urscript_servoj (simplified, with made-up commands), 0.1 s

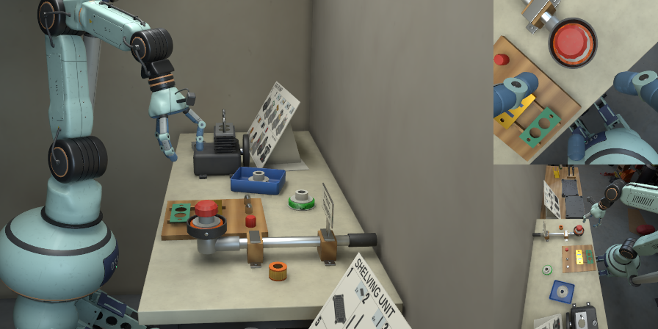R joints 38 -25 120 10 60 122, 266 -174 266, 24 -14 -96, -93 -30 -19, 76, tips 0 -46 147, 40 23 146, -39 23 146. Torso joints 143. Base. Camera 452 -1462 673, -2 95 -32, 100 2 -1
servoj([0.6713, -0.4388, 2.1007, 0.1787, 1.0476, 2.1354])
rq_move(119)
set_thumb([0.000, -0.046, 0.147])
set_index([0.040, 0.023, 0.146])
set_middle([-0.039, 0.023, 0.146])
set_torso([0.143])
set_base([0.000, 0.000, 0.0000])

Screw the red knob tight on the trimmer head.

halt
